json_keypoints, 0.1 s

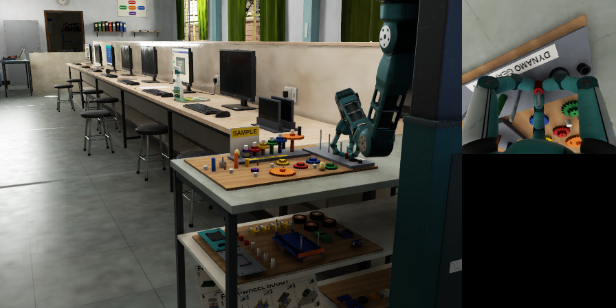R 464 -130 801, 0 1 -100, -61 79 1, 16, tips 0 -17 136, 14 8 136, -14 8 136. Base. Camera -960 968 1241, 89 -38 -24, -40 -92 0
{"arm": {"points": [464.8, -131.0, 921.0, 475.4, -144.2, 800.8, 453.3, -115.4, 801.2], "thumb": [0.0, -17.1, 135.6], "index": [13.5, 7.8, 135.9], "middle": [-14.4, 8.3, 136.1]}, "base": [0.0, 0.0, 0.000]}

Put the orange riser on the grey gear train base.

{"arm": {"points": [464.8, -131.0, 921.5, 477.2, -146.6, 801.3, 451.6, -113.2, 801.7], "thumb": [0.0, -19.6, 135.5], "index": [16.6, 9.3, 135.9], "middle": [-15.8, 9.2, 136.1]}}
